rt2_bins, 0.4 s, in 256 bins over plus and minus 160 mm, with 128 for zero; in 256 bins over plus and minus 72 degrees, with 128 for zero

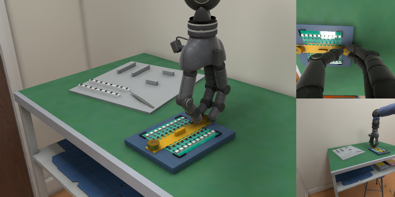R 833 -250 823, 0 -1 -100, 99 16 0, 9, tips 0 -17 176, 15 10 176, -15 18 179. Camera 389 -819 1189, 43 80 -41, 87 -50 -5

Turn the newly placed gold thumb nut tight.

0 128 129 128 129 128 99 255 128 130 127 128 127 128 128 125 126
